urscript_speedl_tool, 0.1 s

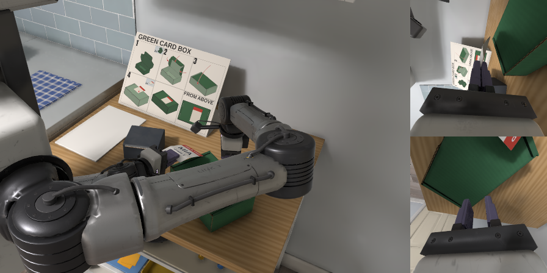R 112 685 774, 0 100 0, 2 0 100, 27. L -51 695 789, 65 14 75, -9 99 -11, 0. Base. Camera 838, 4 62 79, 100 -7 0

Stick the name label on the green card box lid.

speedl(in_tool([0.006, 0.006, -0.007, 0.02, 0.00, -1.28]), a=5) # right
rq_move(183) # right
speedl(in_tool([0.197, 0.010, 0.035, 0.02, 0.59, 0.08]), a=5) # left
rq_move(255) # left
set_base([0.000, 0.000, 0.00])
